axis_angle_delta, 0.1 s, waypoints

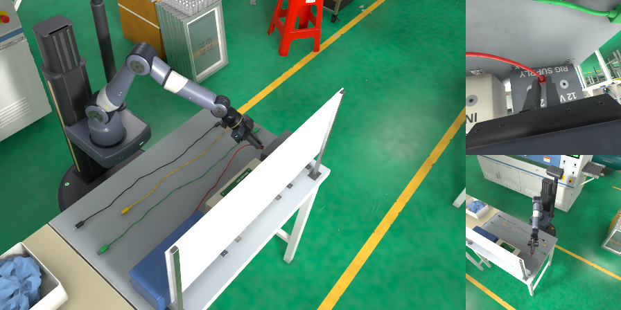R 673 291 62, 70 27 -66, -37 93 -1, 12. Base. Camera 1277 -707 1345, -38 53 -76, 76 64 6

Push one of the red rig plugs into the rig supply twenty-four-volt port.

position: 0.3 -0.9 0.3; rotation: -0.02 -0.03 -1.00 13.6; gripper: 0.0
